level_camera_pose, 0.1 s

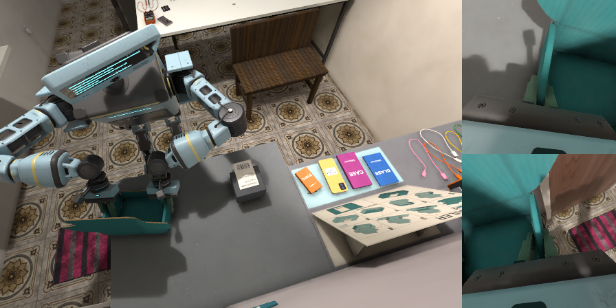R -500 820 203, 5 81 -59, -100 4 -3, 18. L -279 838 224, 2 83 -56, -100 1 -3, 9. Base. Camera 862, -4 87 49, 100 4 0
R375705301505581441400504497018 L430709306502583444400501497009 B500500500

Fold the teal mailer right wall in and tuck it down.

R374709300501582442400500497028 L430712306502583444400501498007
